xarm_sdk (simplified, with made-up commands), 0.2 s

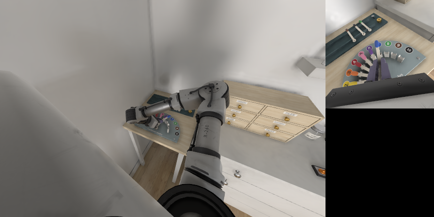R 598 316 875, 69 -22 -69, -31 -95 0, 9. Camera 237 47 1418, 59 41 -70, 57 -82 0
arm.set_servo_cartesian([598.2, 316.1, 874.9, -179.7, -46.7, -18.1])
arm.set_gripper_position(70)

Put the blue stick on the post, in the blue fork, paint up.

arm.set_servo_cartesian([598.3, 316.1, 871.0, -179.7, -46.7, -18.4])
arm.set_gripper_position(0)
